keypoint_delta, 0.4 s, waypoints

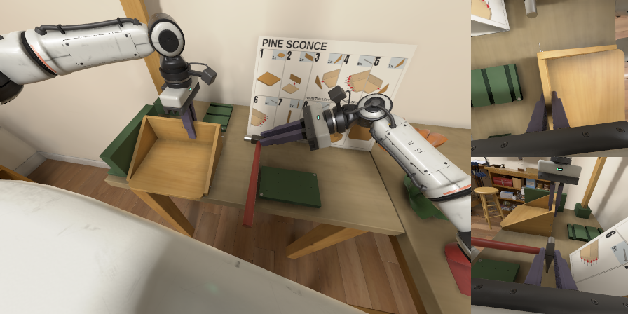R 91 350 345, -86 49 14, 16 0 99, 21. L -137 357 380, -1 100 0, -18 0 -98, 10. Base. Head 20 52. Camera 414, 0 79 62, 100 0 0

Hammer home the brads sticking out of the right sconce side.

R509500499504501520497501480 L499501499502500512498500491 B500500500 E499500
